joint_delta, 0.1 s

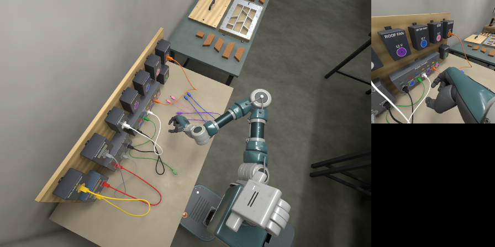R joints 111 69 -116 137 -142 76 -36, 510 -202 267, 49 37 -79, 61 -80 0, 16, tips 15 25 124, 15 68 125, 7 44 75, -10 40 66, -21 39 60. Torso joints 778. Base. Camera 298 119 1211, 15 -37 -91, -83 -55 9

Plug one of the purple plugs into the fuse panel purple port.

R500494501502501506504500t500500500i500500500m500500500r500500500l500500500 B513480478
